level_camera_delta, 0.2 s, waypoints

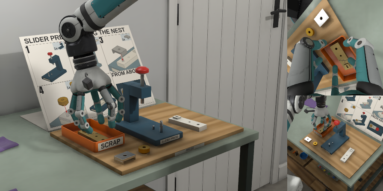R -116 399 1130, 22 97 -12, -63 23 74, 81, tips 0 -49 147, 46 -15 146, 28 39 146, -28 39 147, -46 -15 147. Base. Camera 475, 0 28 96, 100 1 0

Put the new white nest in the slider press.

R509488489503502513507t500497500i503498500m502503500r497503500l497499500 B500500500
